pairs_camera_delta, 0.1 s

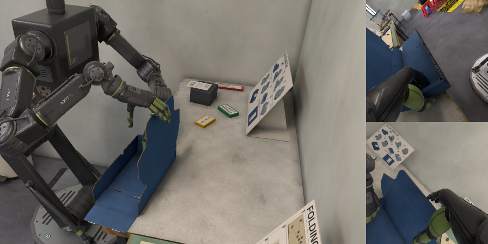R -107 -4 1091, 19 83 52, 98 -20 -4, 96, tips 15 -12 123, 21 102 125, 4 107 125, -12 107 122, -28 103 103. L -125 111 1373, 1 78 62, 30 -60 74, 26, tips 15 -27 124, 21 -67 125, 4 -69 124, -12 -69 122, -28 -67 109. Base. Camera 1614, 4 -85 -52

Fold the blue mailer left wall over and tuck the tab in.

R: position x=+0 y=+0 z=+0 rotation rx=+0.0 ry=+0.1 rz=-0.1 thumb thumb_x=+0 thumb_y=+0 thumb_z=+0 index index_x=+0 index_y=+3 index_z=-1 middle middle_x=+0 middle_y=+0 middle_z=+0 ring ring_x=+0 ring_y=+0 ring_z=+0 little little_x=+0 little_y=+1 little_z=+0 | L: position x=+1 y=+1 z=+5 rotation rx=+7.6 ry=+1.3 rz=-1.6 grip=-15 thumb thumb_x=+1 thumb_y=-17 thumb_z=-5 index index_x=-1 index_y=+10 index_z=-2 middle middle_x=+0 middle_y=+3 middle_z=-1 ring ring_x=+0 ring_y=+2 ring_z=-1 little little_x=+0 little_y=+1 little_z=+0 | base forward=+0 left=+0 turn_left=+0.0
